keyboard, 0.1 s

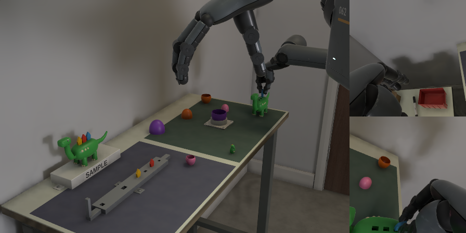R 345 540 1590, -4 100 2, -54 -4 84, 0, tips 17 38 124, 24 54 125, 6 45 64, -14 42 57. L 68 175 611, 0 100 0, 100 0 8, 96, tips 17 13 122, 29 -106 123, 6 -107 125, -18 -107 121. Base. Camera 631, 0 38 93, 100 0 0

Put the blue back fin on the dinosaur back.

R> f1
